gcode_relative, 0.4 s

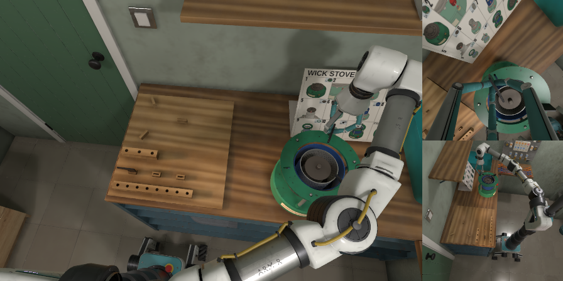R 566 -624 1131, 0 0 -100, -98 -21 0, 1, tips 0 -6 199, 9 5 199, -4 1 199. Base. Camera 109 -331 1893, 44 10 -89, 14 -99 -4

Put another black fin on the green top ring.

G91 G1 X-5.9 Y-4.5 Z-11.6 A0.6 B1.6 C0.9 S1.1
